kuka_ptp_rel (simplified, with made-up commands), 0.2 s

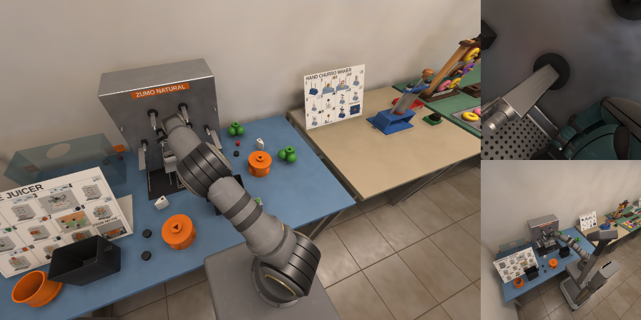R joints -37 49 -29 72 13 25 15, 653 174 205, 7 0 -100, 100 -2 7, 7, tips 13 29 104, 18 49 105, 3 49 105. Torso joints 576. Base. Camera 12 132 783, 60 -23 -77, -36 -93 0

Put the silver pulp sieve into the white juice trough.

PTP_REL {A1 1.92, A2 4.00, A3 0.25, A4 -8.83, A5 -0.40, A6 9.45, A7 -0.05}
GRIP(0.0)
